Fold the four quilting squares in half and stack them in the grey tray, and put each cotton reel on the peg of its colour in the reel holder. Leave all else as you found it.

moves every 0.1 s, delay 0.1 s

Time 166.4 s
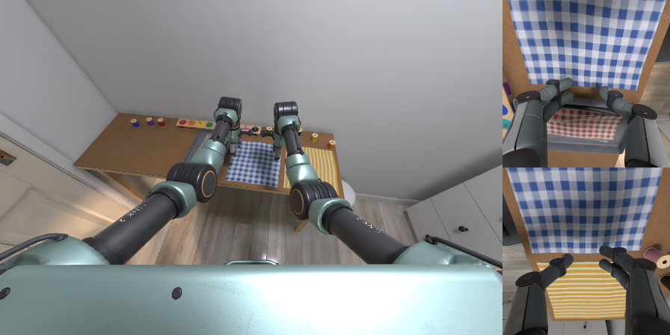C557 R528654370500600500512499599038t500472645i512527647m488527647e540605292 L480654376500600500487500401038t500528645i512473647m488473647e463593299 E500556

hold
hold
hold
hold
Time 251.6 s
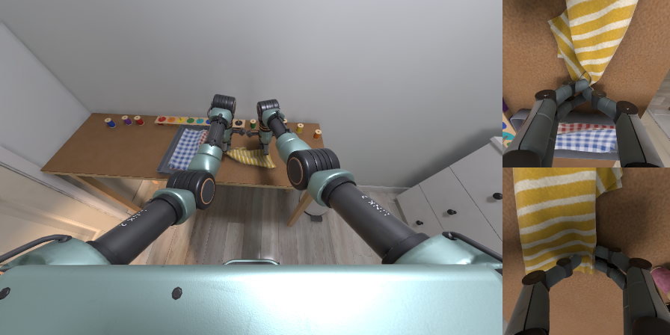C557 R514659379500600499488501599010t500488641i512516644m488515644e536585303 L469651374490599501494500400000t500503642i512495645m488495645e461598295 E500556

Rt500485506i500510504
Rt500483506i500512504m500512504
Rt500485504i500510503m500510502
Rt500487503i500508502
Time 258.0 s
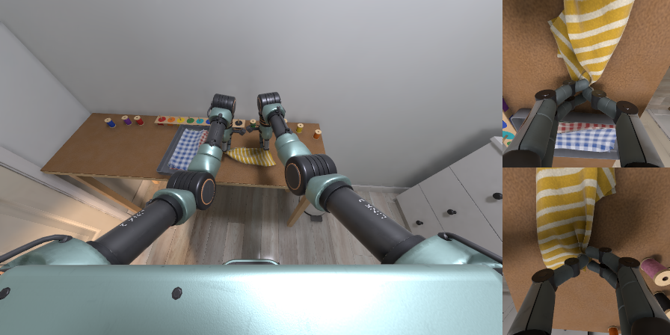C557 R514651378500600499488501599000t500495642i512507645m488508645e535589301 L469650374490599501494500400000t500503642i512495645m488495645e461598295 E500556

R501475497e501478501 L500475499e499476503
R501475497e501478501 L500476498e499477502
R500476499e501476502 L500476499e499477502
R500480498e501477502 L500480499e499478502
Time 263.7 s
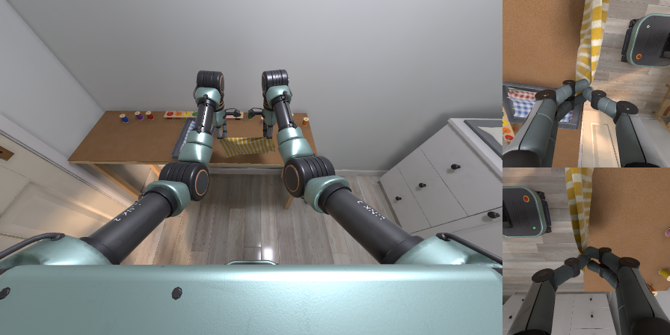C557 R516631378499600501496499600000t500495642i512507645m488508645e534589302 L467632376500600500503500400000t500503642i512495645m488495645e457594300 E500556

hold
hold
hold
hold
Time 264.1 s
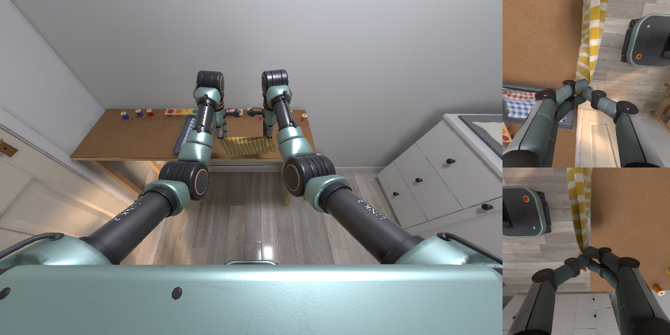C557 R516632378499600500496500600000t500495642i512507645m488508645e534589302 L467632377500600500503500400000t500503642i512495645m488495645e457594300 E500556

hold
hold
hold
hold
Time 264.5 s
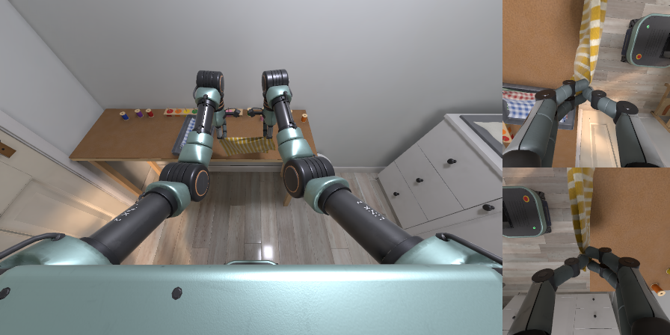C557 R516631377499600500496500600000t500495642i512507645m488508645e534590301 L467632376500600500503500400000t500503642i512495645m488495645e457594299 E500556

hold
hold
hold
R500499497 L500499497
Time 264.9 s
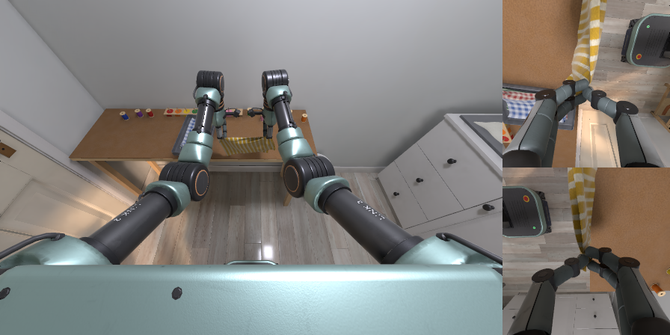C557 R516632377499600500496500600000t500495642i512507645m488508645e534589300 L467632376500600500503500400000t500503642i512495645m488495645e457594299 E500556

R500504498e501503502 L500504498e499503502
R500512499e501510502 L500512499e499510502
R501519499e501516502 L500519499e499517502
R501524499e501520501 L500524499e499520501
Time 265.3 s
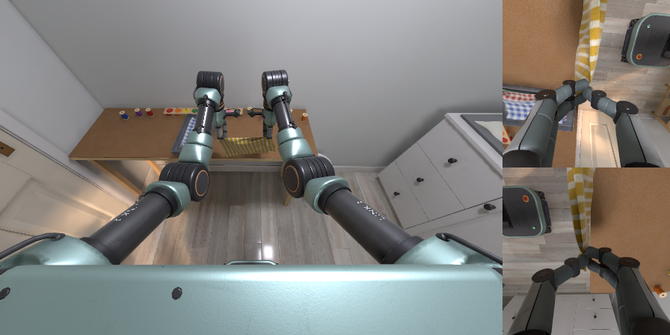C557 R516632377499600500496500600000t500495642i512507645m488508645e534590301 L467632376500600500503500400000t500503642i512495645m488495645e457594299 E500556

R500524499e501520501 L500524499e499520501
R500522498e501519501 L500522499e499519501
R500518498e501518502 L500519498e499518502
R500516499e501517502 L500516499e499517502
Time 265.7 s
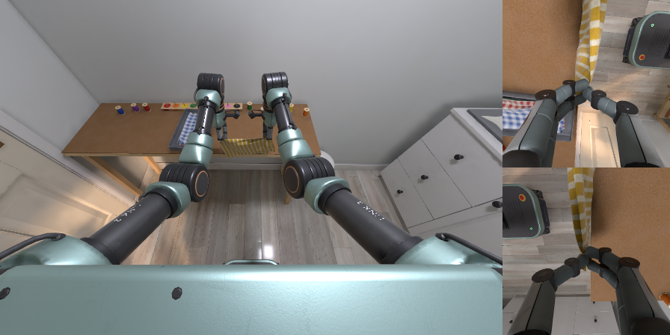C557 R516634377499600500496500600000t500495642i512507645m488508645e534590300 L467634376500600500503500400000t500503642i512495645m488495645e457595299 E500556

R500518499e501517502 L500518499e499518502
R500520499e501518502 L500520499e499519501
R501520499e501519502 L500520498e499519501
R501520498e501519502 L500520499e499519502
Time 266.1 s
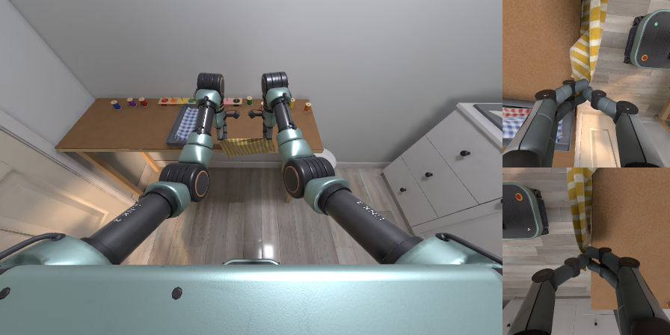C557 R516633377499600500496500600000t500495642i512507645m488508645e534590300 L467634376500600500503500400000t500503642i512495645m488495645e457595299 E500556

R500517498e501518502 L500517499e499517502
R500512499e500516503 L500512499e500516503
R500505499 L500505499
hold
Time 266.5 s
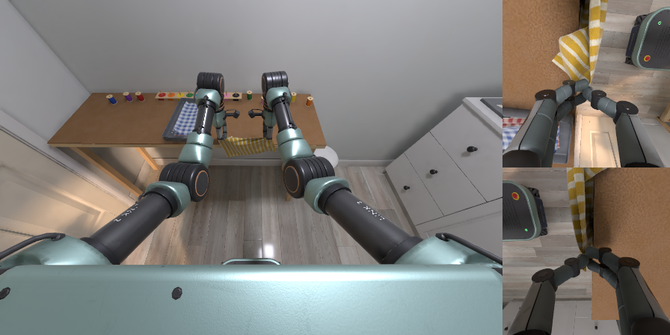C557 R516632377499600500496500600000t500495642i512507645m488508645e534590301 L467632376500600500503500400000t500503642i512495645m488495645e457594299 E500556

L500498498
hold
hold
hold
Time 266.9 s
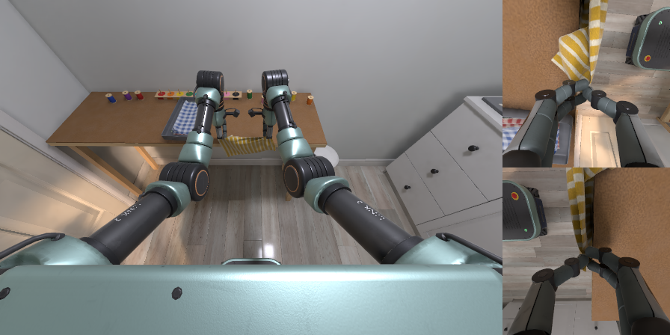C557 R516632377499600500496500600000t500495642i512507645m488508645e534590301 L467632376500600500503500400000t500503642i512495645m488495645e457594299 E500556

hold
hold
hold
hold
